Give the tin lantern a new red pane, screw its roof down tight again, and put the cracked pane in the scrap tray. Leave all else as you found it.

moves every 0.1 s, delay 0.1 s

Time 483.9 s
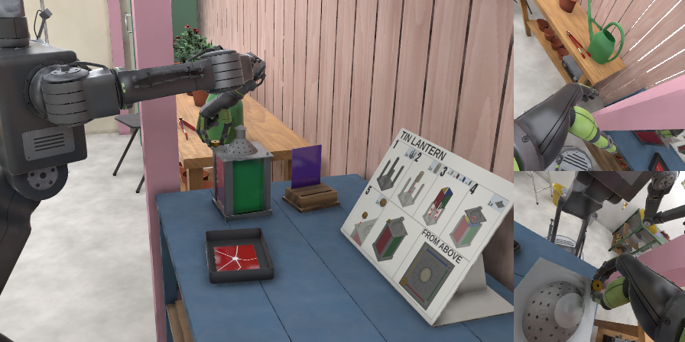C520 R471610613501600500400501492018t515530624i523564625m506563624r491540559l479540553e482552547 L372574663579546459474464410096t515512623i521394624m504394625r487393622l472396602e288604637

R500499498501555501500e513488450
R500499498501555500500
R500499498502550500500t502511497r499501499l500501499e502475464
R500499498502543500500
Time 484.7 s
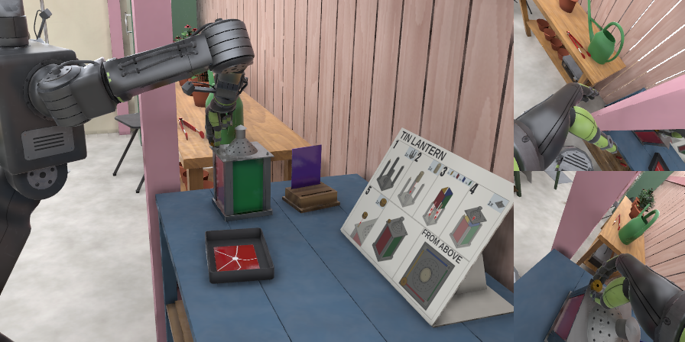C520 R471610613500600500476500597018t515531624i524564625m506563625r490542556l478542551e484529521 L372574663579546459475464410096t515512623i521394624m504394625r487393622l472396602e288604637

R499499499500516500500
R499499499500517500500e477463521
R499499498500517500500e479470519
R499499498499517500500e489485510
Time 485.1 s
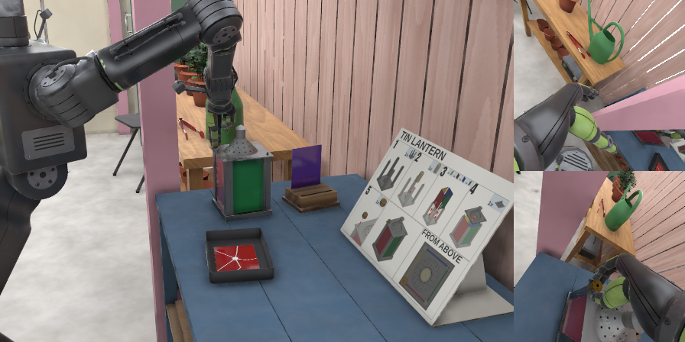C520 R471610613500600500498500600018t515530624i524563625m506563625r490543556l478542550e478518527 L373574663579546459475463410096t515512623i521394624m504394625r487393622l472396602e288604637

R499499498499519500500e502502500
R500499498500522500500e511515493
R500499498501523500500e513520493
R500499499501523500500e512521497
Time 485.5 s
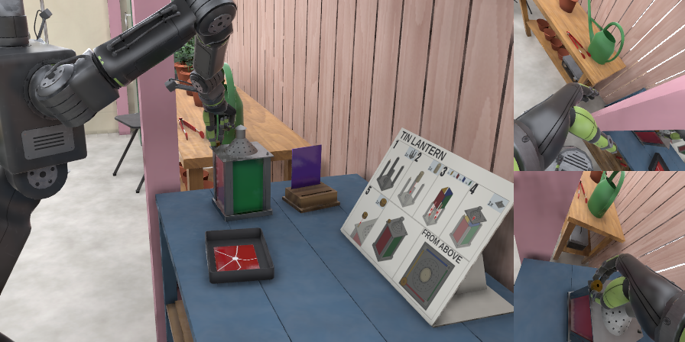C520 R471610612500600499525501597018t515531624i524563625m506564625r490543556l478542550e477517528 L372574664579546459475463410096t515512623i521394624m504394625r487393622l472396602e288604637

R500499499500529500500e508518506
R501499499500541500500e504517519
R501499499500551500500
R501499499500555500500
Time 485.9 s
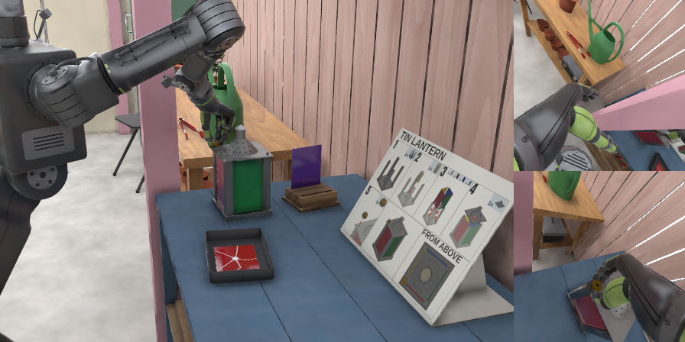C520 R471610612500600500565500576017t516531624i524563625m506563625r490543556l478542550e481525530 L372574663579546459475464410096t515512623i521394624m504394625r487393622l472396602e288604637

R501499498500544500500
R501499498500523500500
R501499498500507500500
hold
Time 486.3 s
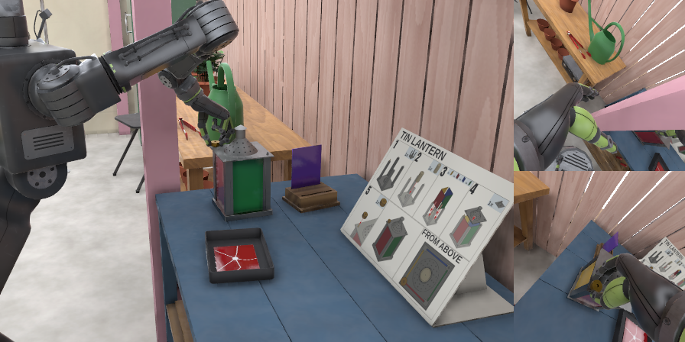C520 R471610613500600500597500525018t516530624i524563625m506563625r490543556l478542550e477527544 L372574664579546459475463410096t515512623i521394624m504394625r487393622l472396602e288604637

hold
R501499498500494500500t501507498i499497499m500498499e500496496
R501499498500486500500t500501500i500499500m500499500
R501499498500470500500t500498500i500502500m500502500
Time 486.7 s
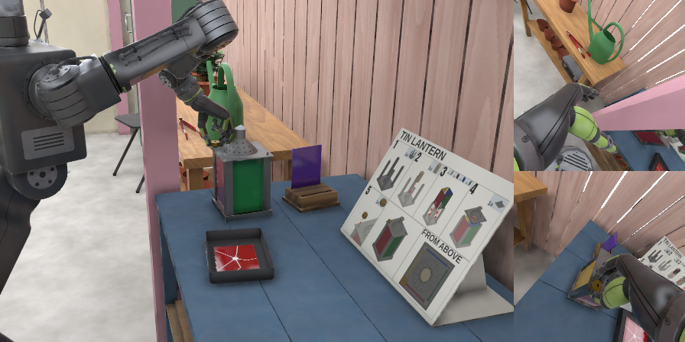C520 R471610612500600500595500531018t517530624i524563625m506563624r490543556l478542550e477526542 L372574664579546459475464410096t515512623i521394624m504394625r487393622l472396602e288604637

R500499498500455500500t499496500i500504500m500505500e513502463
R500499498500448500500t499496500i500505500m500506500
R500499498500448500500m500504500e509503463
R499499499501458500500t499498500r500499502l500499501e503497476
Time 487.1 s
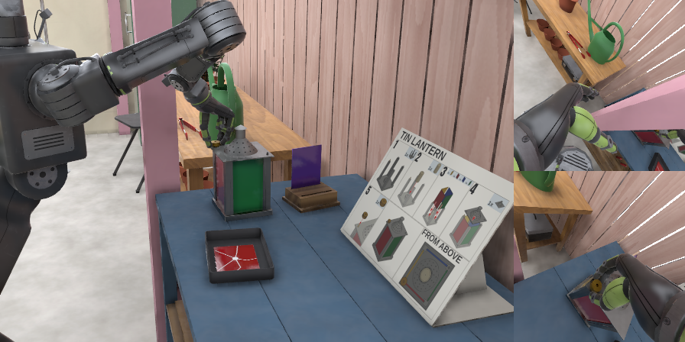C520 R471611612500600499557501582027t516526624i524568625m506568625r490543556l478542550e482528526 L373574663579546459474464410096t515512623i521394624m504394625r487393622l472396602e288604637

R499498500501468500500m500501501r500498506l501498505e498491489
R499498499501473500500t499499500i500501501r500499504l500498504
R500498499501475500500r500497504l501499506e502503493
R500499499500475500500i499501500r500498504l500499504e509519489
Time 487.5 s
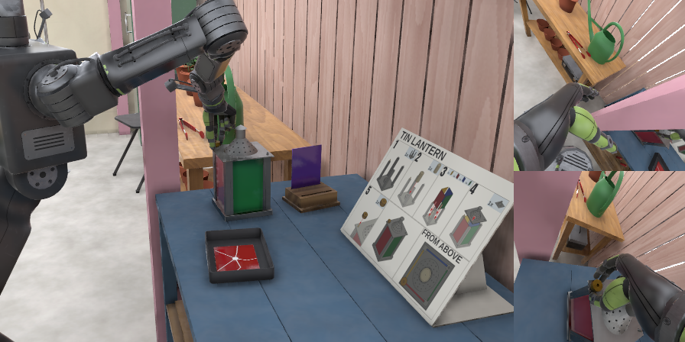C520 R471610612500600500513500599030t515524624i524569625m506569625r490542561l478540555e482526522 L372574664579546459475463410096t515512623i521394624m504394625r487393622l472396602e288604637

R501499499500474500500r500499505l500499504e514535487
R501499498500474500500m500501500l500500502e514542488
R501499498500474500500e511544493
R500500499500468500500e508546501
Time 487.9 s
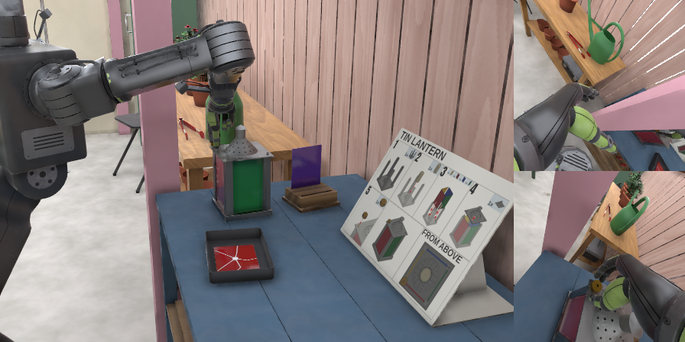C520 R471610613500600499476501597031t515524625i523570625m506570626r490540566l478539559e488542518 L373574663579546459475464410096t515512623i521394624m504394625r487393622l472396602e288604637

R500500499501461500500e505548510
R499499499501455500500
R500500499500451499500
R499499500500447499500
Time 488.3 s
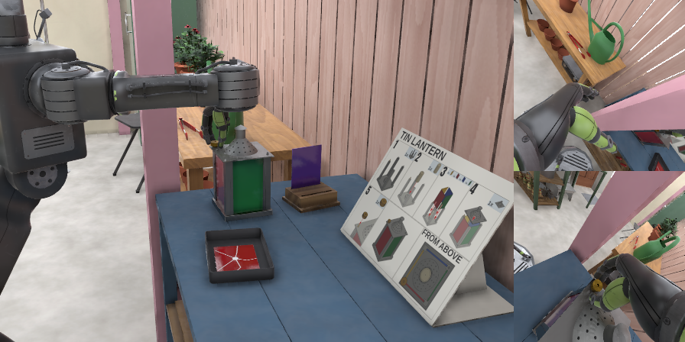C520 R471610612499600500426500567031t515524625i523570625m506570626r490540566l478539559e488557526 L373574663579546459475464410096t515512623i521394624m504394625r487393622l472396602e288604636

R499499500500446499500
R499499499500446499500e483498554 Le500500501
R499499499499446499500e479491553
R500498499499446499500
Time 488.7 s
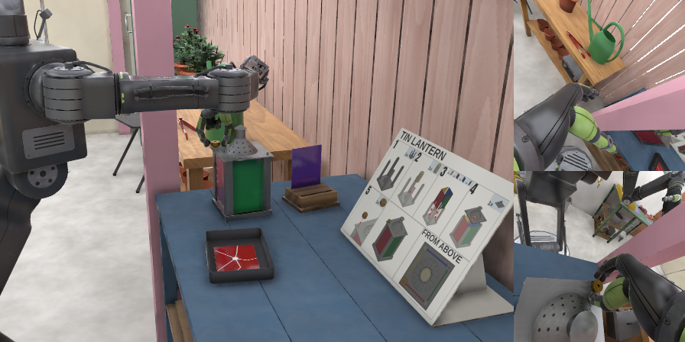C520 R471611613499600501400499494031t515524625i523570625m506570626r490540566l478539559e481558548 L373574664579546459475463410096t515512623i521394624m504394625r487393622l472396602e288604637

R500498499499446498500
R500498499500446498500e475489538 Le501500500
R501498499500446498500e477478531
R502498499499455498500e481477521
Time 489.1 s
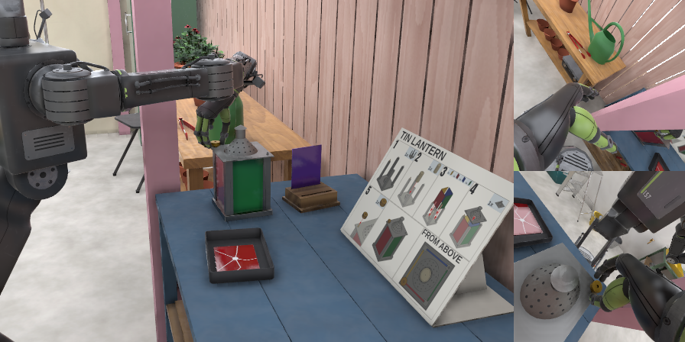C520 R470611613499600501427499431031t515524625i523570625m506570626r490540566l478539559e474556560 L372574664579546459475463410096t515512623i521394624m504394625r487393622l472396602e288604637

R501498498499475498500
hold
hold
R501499499
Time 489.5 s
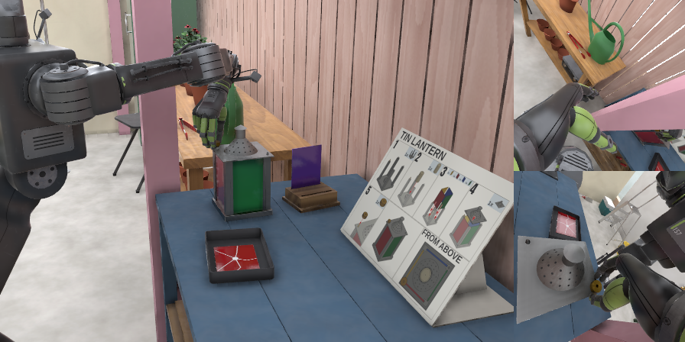C520 R470610613500600500462500408031t515524625i523570625m506570626r490540566l478539559e469550565 L372574663579546459475463410096t515512623i521394624m504394625r487393622l472396602e288604637

Rt500506500i500496500m500494500
hold
Ri500496500m500494500
Rt500501500i500496500m500496500
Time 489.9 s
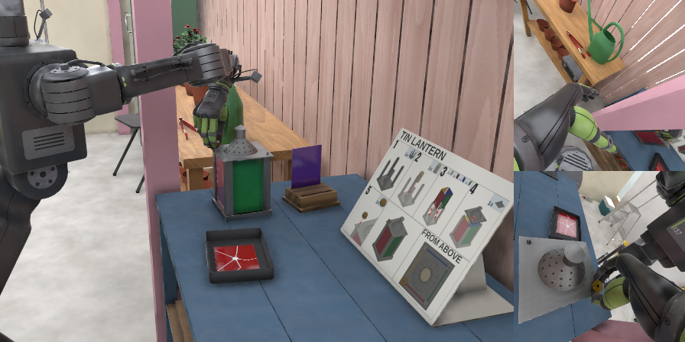C520 R471610613500600499461500408024t515528625i523567625m506566626r490540566l478539559e469550566 L372574663579546459475464410096t515512623i521394624m504394625r487393622l472396602e288604637

Ri500496500
Rt500505499i500499500m500497499r500500499
Rt501510497i500499499m500496498r500500497l501500498
Rt501513496i500498498m499495497
R500499498500508500500i499497499r500500497l501500497
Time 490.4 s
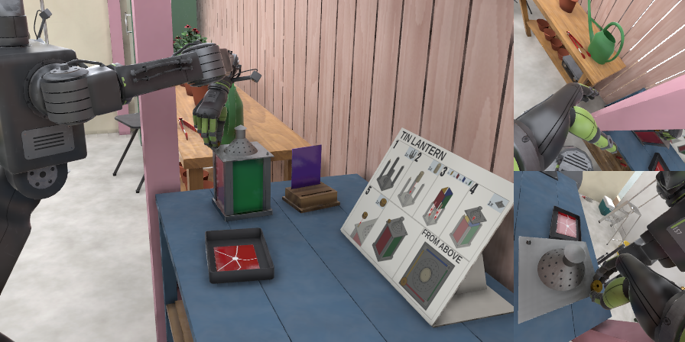C520 R471610613500600500461500408019t515530624i524564625m506564625r490540564l479539558e469550566 L372574663579546459475463410096t515512623i521394624m504394625r487393622l472396602e288604637

R500499498501529500500i499495499m500493497r500500497
R500499497501547500500r500500497l501500498e515505481
R500499497501554501500t501512497i499494499m500494498r500500497l500500498
R500499497500555501500i499495499r500500497l500500498e523501465
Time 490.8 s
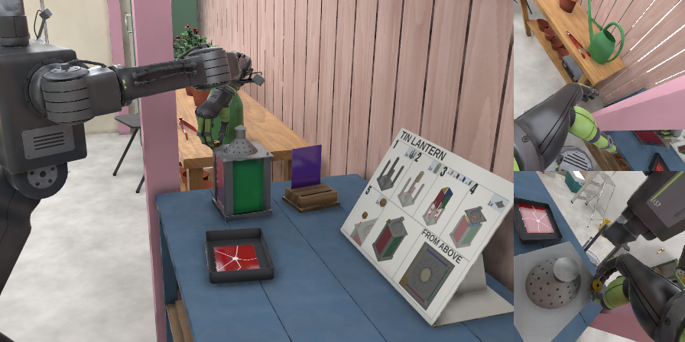C520 R471611613501600500417500444017t514530624i523563625m506563625r490540561l479539555e475552559 L372574663579546459475464410096t515512623i521394624m504394625r487393622l472396602e288604637

R500499498500556501500l500500498
R500499498501555500500t503513497r500501498l500501498e523494451
R500499498501555500500
R500499498501556500500
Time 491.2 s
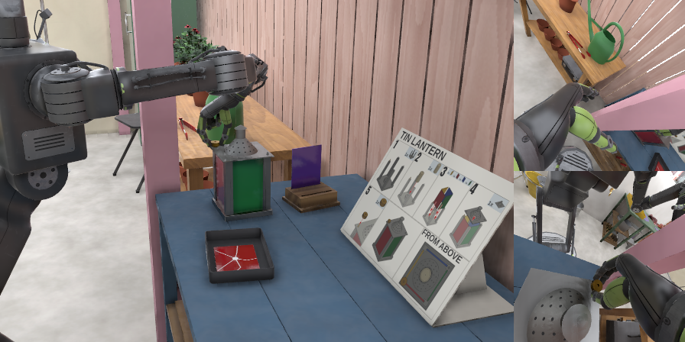C520 R471611613501600499402501522017t514531624i523563625m506563625r490540558l479540553e485550539 L372574663579546459474463410096t515512623i521394624m504394625r487393622l472396602e288604637

R500499498501555501500r500501499l500501499e511486450
R500499498502553501500
R500499498502548500500e499470471
R499499498501544500500r499501499l500501499
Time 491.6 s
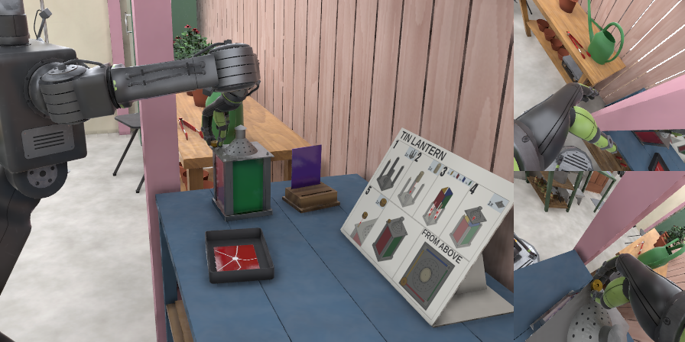C520 R471611613500600499445501584017t515531624i523564625m506563625r490541557l478541552e487542522 L373574663579546459474464410096t515512623i521394624m504394625r487393622l472396602e288604636

R499498499501535500500
R499498499501525501500
R499499499501518501500t502511497m500494498r500501499e488469509
R499499499500516500500t502508498i500496499m500496499
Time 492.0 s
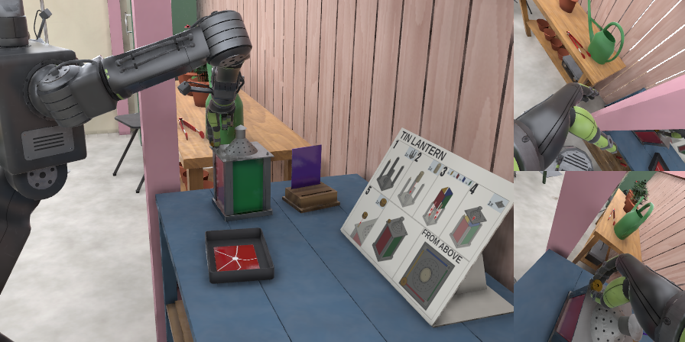C520 R471611612499600500484500599017t514531624i523564625m506563625r490542556l478542551e483527522 L373574663579546459475464410096t515512623i521394624m504394625r487393622l472396602e288604637

R499498499500516499500
R499499499500517500500e478468520
R499499498500517501500e487483511
R499499498500519501500e499499502
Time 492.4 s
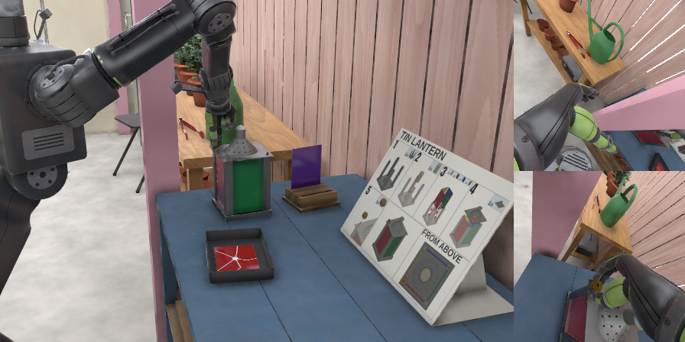C520 R471611612500600500508500600017t514531624i524564625m506563626r490543556l478542551e475515529 L372574664579546459474463410096t515512623i521394624m504394625r487393622l472396602e288604637

R500499498500521500500t503510497i499496499m500494498e509512495
R500499499500523500500t504511497i499495498e513520493
R500499499500523500500t504512496m500493497
R500499499500526500500
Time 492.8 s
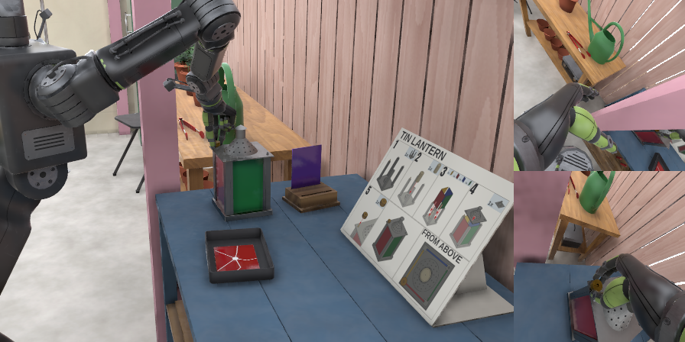C520 R471611612500600500539500592017t516531624i524564625m506563625r490543556l478542551e479520527 L373574663579546459475464410096t515512623i521394624m504394625r487393622l472396602e288604637

R500499499500537500500t502510497m500495498e502511517
R501498500501548500500t501507498i499496499e504521525
R501498499501554500500t501509498i499495499
R501499499500550500500t501511497
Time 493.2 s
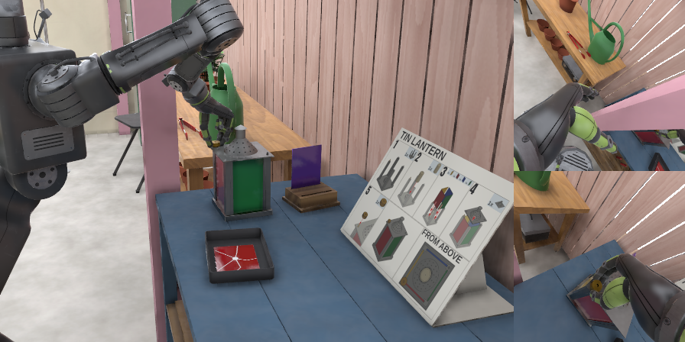C520 R471611612500600500581500559018t516530624i524563625m506562625r490543556l478542551e480525533 L372574663579546459475464410096t515512623i521394624m504394625r487393622l472396602e288604637

R500499499499531500500t501514496m500495498
R500499498500511500500i499496499
hold
Rt503513496
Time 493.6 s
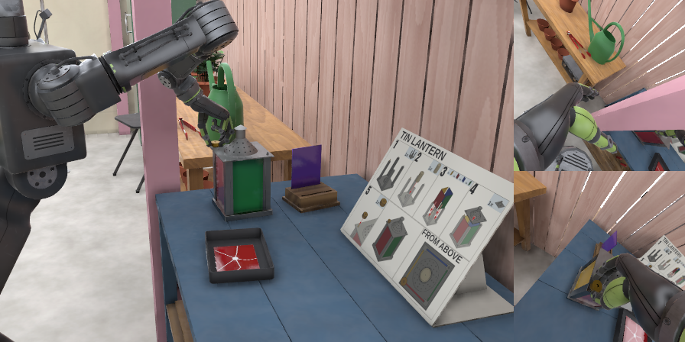C520 R471611612500600501597500525017t515530624i524563625m507562625r490543556l478542551e477527544 L372574663579546459475463410096t515512623i521394624m504394625r487393622l472396602e288604637

R501498499499499500500t502509498i499497499m500497499
R501499499499494500500t500503500i500499500m500499500
R501499499500485500500t499499500i500501500m500501500
R501499498500468500500t499497500i500504500m500504500e509499474
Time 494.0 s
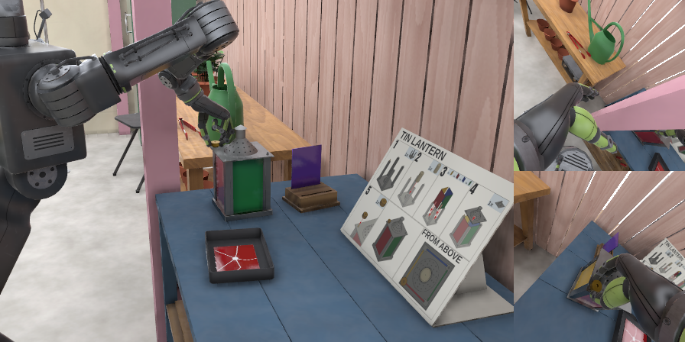C520 R471611613500600500595500531019t515529625i524564625m507562625r490543556l478542551e477527543 L372574664579546459475463410096t515512623i521394624m504394625r487393622l472396602e288604637

R500499498500454500500t499495499i500506500m500507500r500500501
R500499498500448500500t500496499m500507500r500497503l500500503e513503457
R500499498501449500500t500497500m500504500r500498506l501498505
R499499499501459500500r500499504l501497506e502496478
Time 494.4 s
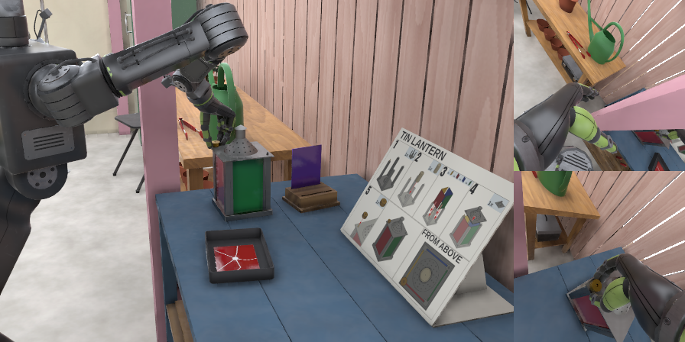C520 R471611612500600499548500588031t515524624i524569625m507570625r490540559l478541554e483528525 L373574663579546459474464410096t515512623i521394624m504394625r487393622l472396602e288604637

R499499499500469500500r500500503l500499503
R499498500500473500500r500500502l500500502
R500498499501474501500r500500502l501499502e503505493
R500499499501474500500r500500502l501499503e509521489
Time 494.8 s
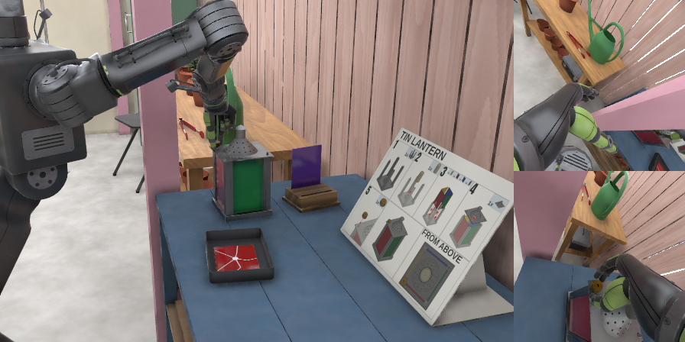C520 R471611613500600499512501599031t515523624i524570625m507570625r490540562l478540557e482526523 L372574664579546459475463410096t515512623i521394624m504394625r487393622l472396602e288604637

R501499499500474500500r500500502l500500502e513535488
R501500498500474500500r500500502l500500501e513543489
R500499498500473500500r500500502e510543495
R499500498500467499500e508549501
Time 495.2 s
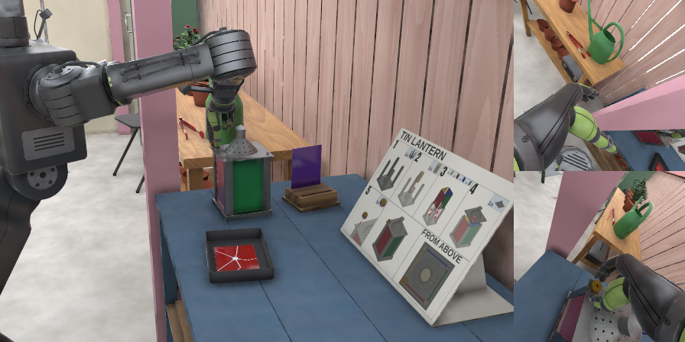C520 R471610613500600500474500596031t515523624i524570625m507570625r490540565l479539560e487539518 L373574663579546459475464410096t515512623i521394624m504394625r487393622l472396602e288604637

R500499499500460499500e504545513
R501500499500454500500
R499500499500449500500
R499498500500447500500
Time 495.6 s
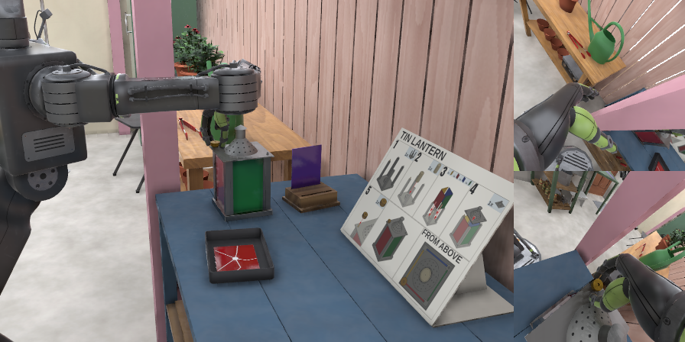C520 R471611612500600500417500556031t515523624i524570625m507570625r490540566l479539560e488558528 L373574663579546459475463410096t515512623i521394624m504394625r487393622l472396602e288604637

R499499500500447500500e486504551
R499499500500446499500e482495554
R499499499500446499500
R499499499499446498500e475494550
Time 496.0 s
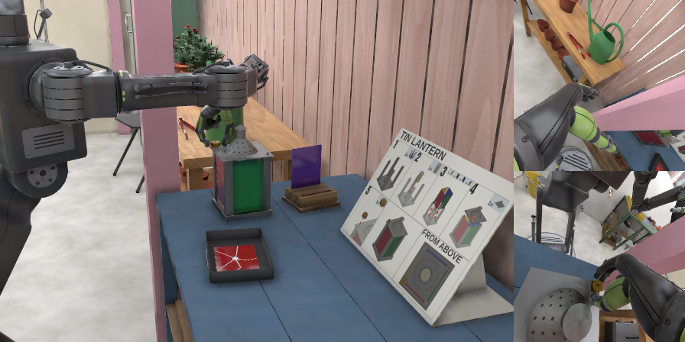C520 R471611613499600501402499480031t515523624i524570625m507570625r490540566l479539560e481559549 L373574663579546459475463410096t515512623i521394624m504394625r487393622l472396602e288604637

R500498499499446498500
R501498499499447498500e475487536 Le500501500
R500499499500447498500e478477529
R501498499500458498500
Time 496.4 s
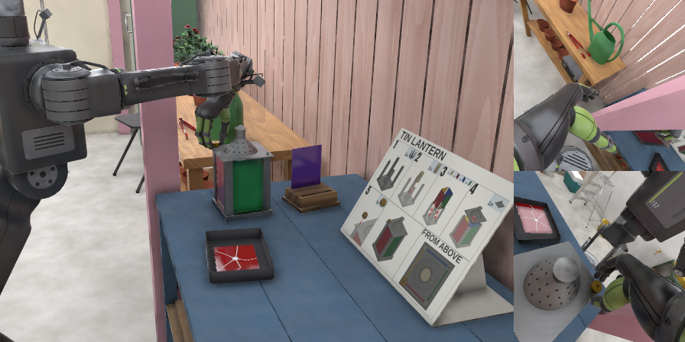C520 R470611613499600500445500417031t515523624i524570625m507570625r490540566l479539560e471553564 L372574664579546459475463410096t515512623i521394624m504394625r487393622l472396602e288604637

R501498498499479498500
Re496496504
hold
R501499499500500500500
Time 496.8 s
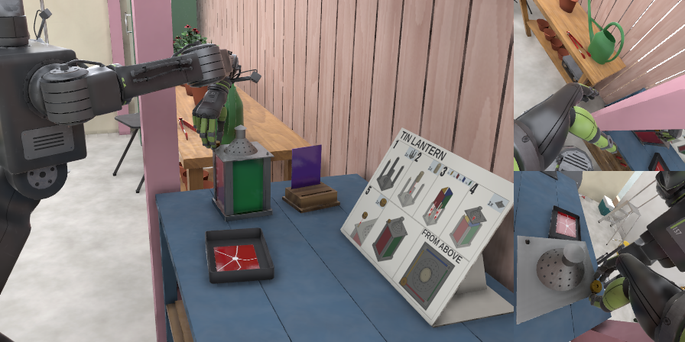C520 R471610613500600499461500408031t515523624i524570625m507570625r490540566l479539560e469550566 L373574663579546459475464410096t515512623i521394624m504394625r487393622l472396602e288604637

hold
hold
Rt500505500i500496500m500495500
hold
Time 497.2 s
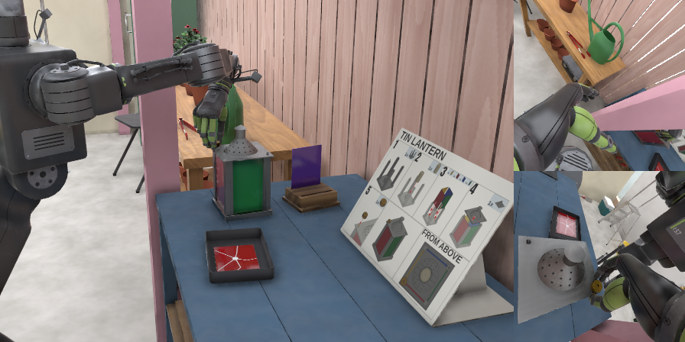C520 R471611613500600499461499408030t515524624i524569625m507569625r490540566l479539560e469550566 L372574663579546459474464410096t515512623i521394624m504394625r487393622l472396602e288604637

Rt500505500i500496500m500495500
Rt500505500i500496500m500495500
Rt500501500i499500500m500499500
Rt501505499i500499500m499498499r500500499l500500499
Rt501510497i499497499m499496498r500500497l501500497
Rt501511497i500496499
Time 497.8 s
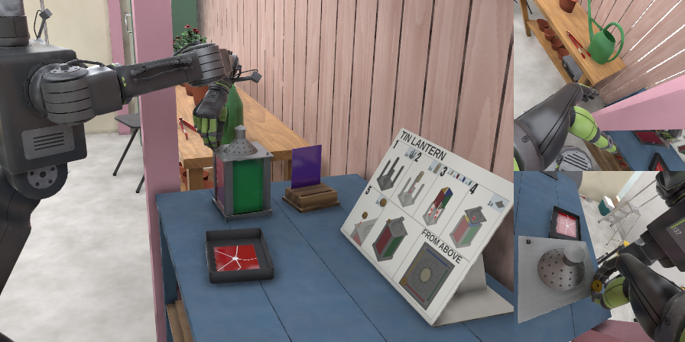C520 R471611613500600499461499408019t515530624i523564625m506564625r490540565l479539558e469550566 L372574663579546459475463410096t515512623i521394624m504394625r487393622l472396602e288604637

R500499498501512500500t501511497i499495499m500494498r500500497l501501497
R500499498501533500500r500500497l501500497
R500499497501549500500i499495499e516504482
R500499498500554500500t501511497r500500497l500500498
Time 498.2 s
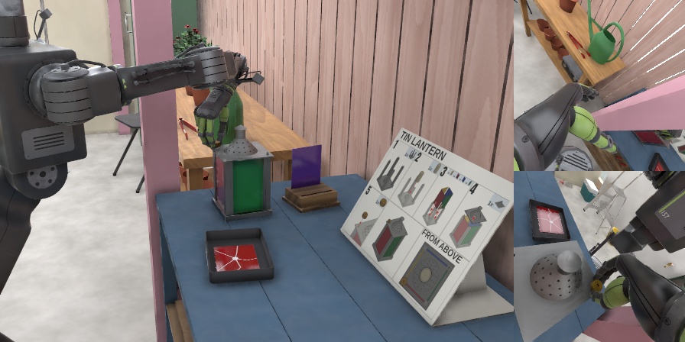C520 R471611613500600500434500425018t515530624i523564625m506563625r490540561l479539555e471552564 L372574663579546459475463410096t515512623i521394624m504394625r487393622l472396602e288604637

R500499498500555500500t501512496i500495498l500500498
R500499498501555500500r500501497l500500498e525497454
R500498498501555500500t501512497l500501498
R500498498501555501500e519491447
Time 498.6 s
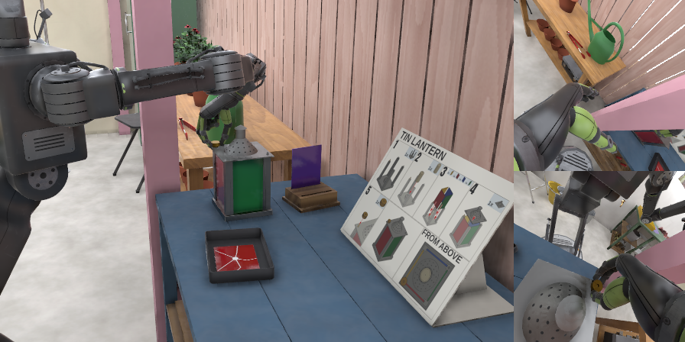C520 R471611613501600499400501506017t515530624i524563625m506563625r490541558l479540552e483551543 L373574663579546459474464410096t515512623i521394624m504394625r487393622l472396602e288604637

R500498498502555501500i499495499m500494498r499501499 Le498498498
R500498498502555500500
R500498498501552500500r500501499l500501499
R499498498501547500500
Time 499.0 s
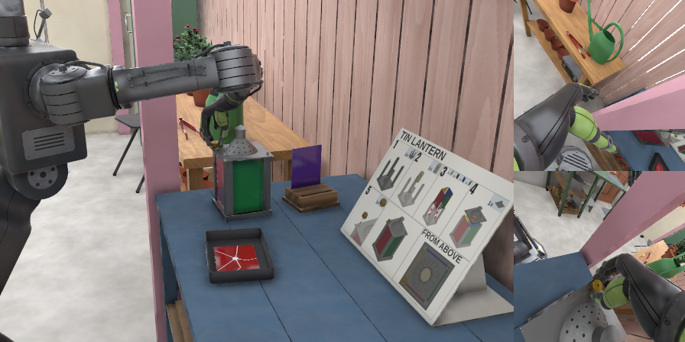C520 R471611613500600499428501570017t514531624i524563625m506563625r490542557l479541552e487546528 L372574663579546459474464410096t515512623i521394624m504394625r487393622l472396602e288604637

R499498499501542500500e493462486
R499498499501532500500t502511497r499501499
R499498499501523499500
R499498499501517499500
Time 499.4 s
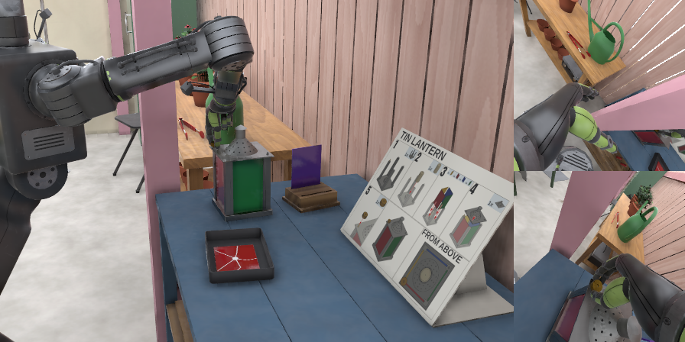C520 R471611613499600499476500597018t514531624i524563625m506563625r490542556l478541551e485533521 L372574663579546459475464410096t515512623i521394624m504394625r487393622l472396602e288604637

R499498499501516500500
R499498499500517500500
R499498499500517500500e477466521
R499499498499517500500e487483512
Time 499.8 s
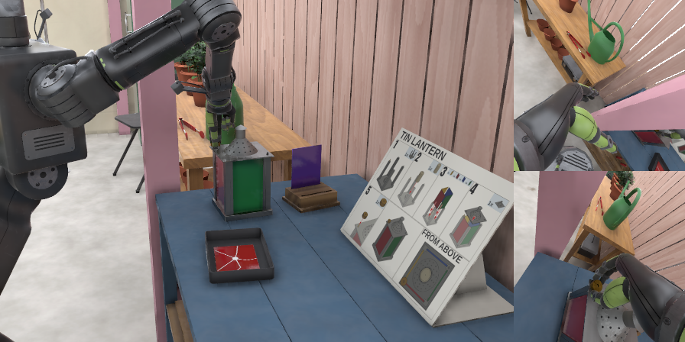C520 R471611613500600500503500600018t515530624i524563625m506563625r490543556l478541551e476516528 L373574663579546459475463410096t515512623i521394624m504394625r487393622l472396602e288604637

R499499498500519501500e501502500
R499498498500522501500e511515493
R500498499501524500500e513520494
R500498499501524500500
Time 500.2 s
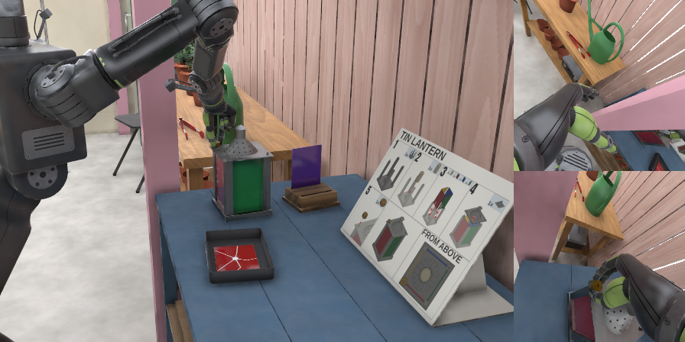C520 R471611613500600500533500594017t514531624i524563625m506563625r490543556l478541551e478520527 L373574663579546459475464410096t515512623i521394624m504394625r487393622l472396602e288604637

R500498499500529500500
R500498499500541500500e502514520
R500498499500551500500t502510497m500495498e502521529
R501498499500555500500t502511497m500494498
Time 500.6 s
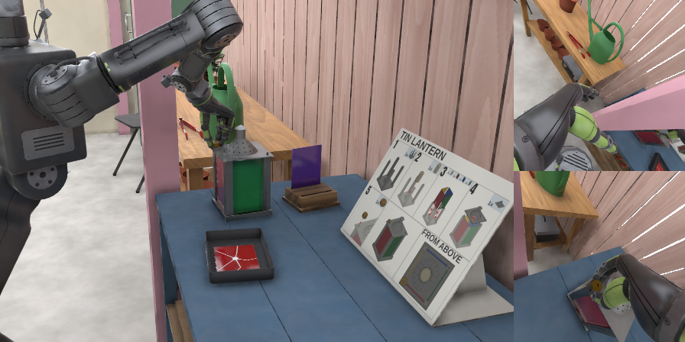C520 R471611613500600500572500569018t515530624i524563625m506563625r490543556l478541551e479523531 L372574663579546459475464410096t515512623i521394624m504394625r487393622l472396602e287604637

R501498499500546500500t502512496
R500498498500524500500
R500498498500507500500
hold
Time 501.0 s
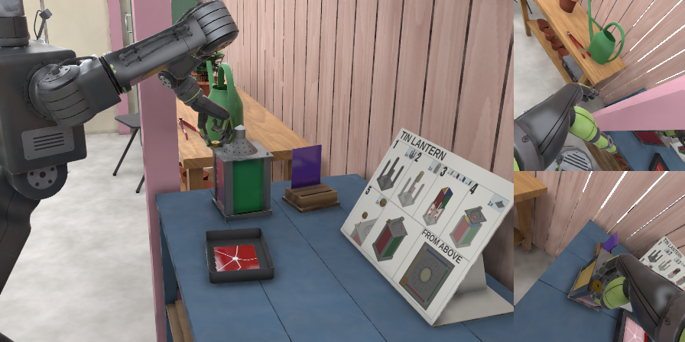C520 R471611613500600500597500525018t515530624i524563625m507563625r490543556l478541551e477528544 L372574664579546459475463410096t515512623i521394624m504394625r487393622l472396602e287604637

hold
hold
R500498499500494500500t501508498i499497499m500496498
R500498499500486500500t500503499i500499499m500499499
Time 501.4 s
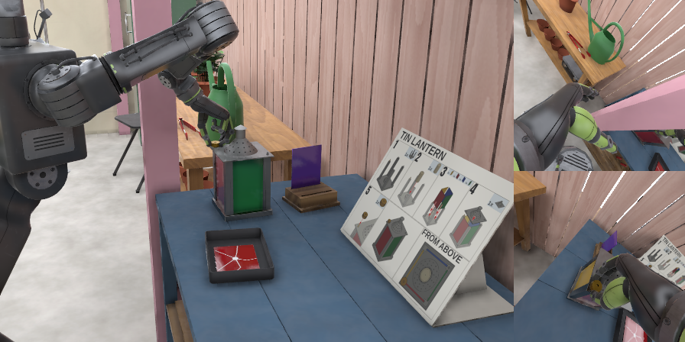C520 R471611613500600500597500526018t515530624i524563625m507563625r490543556l478541551e477528544 L372574663579546459475464410096t515512623i521394624m504394625r487393622l472396602e287604637

R501498498500470500500t500499500i500501500m500501500e509497474
R500498499500455500500t500497500i500503500m500503500
R500499498500448500500t499496500i500505500m500505500e513503457
R500500498500448500500t499495500i500505500m500507500r500498503l501498502
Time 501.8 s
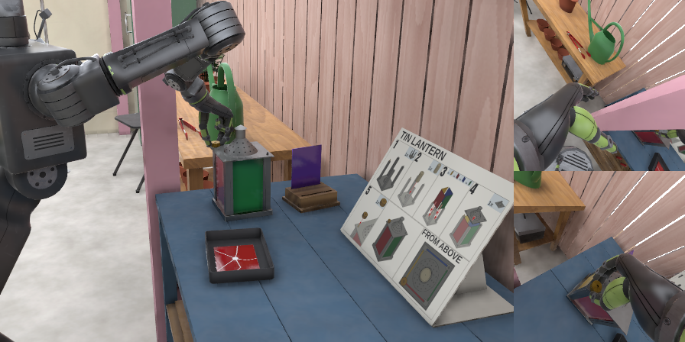C520 R471610613500600499565500576024t516527624i524566625m507566625r490543556l478541551e482528530 L372574663579546459474464410096t515512623i521394624m504394625r487393622l472396602e288604637

R499499498500457500500t499497500m500505500r500498506l501498505e503497475
R499499498501467500500r500498506l500499504e498491488
R499499499501473501500r500500503l500499503
R500499499500474501500r500500502l500500502e503504493
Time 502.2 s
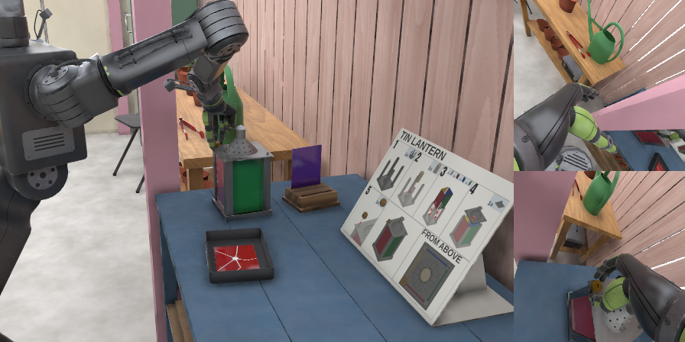C520 R471610613500600500517500599031t515524624i524569625m507571625r490540562l478539555e482525523 L372574663579546459475464410096t515512623i521394624m504394625r487393622l472396602e288604637

R501499499500474500500r500500502e510522489
R501500499501474500500r500499503l501500502e514536486
R501500498500474500500r500500502e513542489
R500499498500473499500r500500502l500500502e510542495
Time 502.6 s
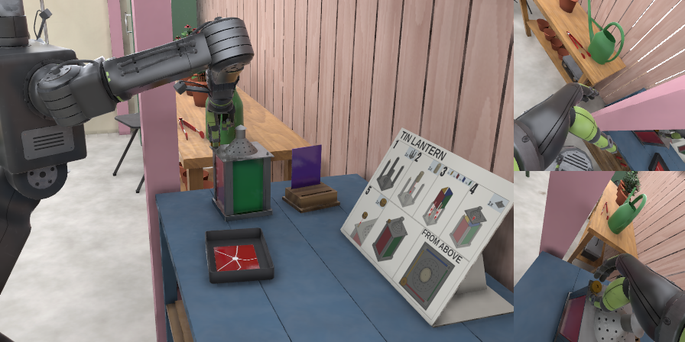C520 R471610613500600500479500598031t515524624i524569625m507571625r490540565l479539558e487538518 L373574663579546459475464410096t515512623i521394624m504394625r487393622l472396602e288604637

R499499499500467499500l500500502e508548500
R500499499500461500500e505548511
R501500498500455500500 Le500500500
R500500499500450500500
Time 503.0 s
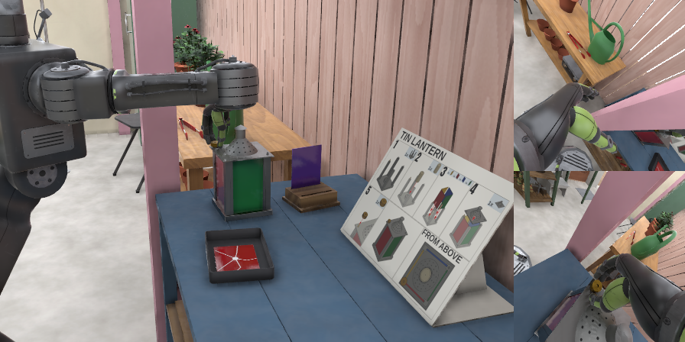C520 R471610613500600499437500578031t515524624i524569625m507571625r490540566l478539560e489553520 L372573663579546459475463410096t515512623i521394624m504394625r487393622l472396602e288603636

R499500499500447500500e491511545
R499497500500446499500
R499499500500446499500e482497553
R499500500500447499500e479491553
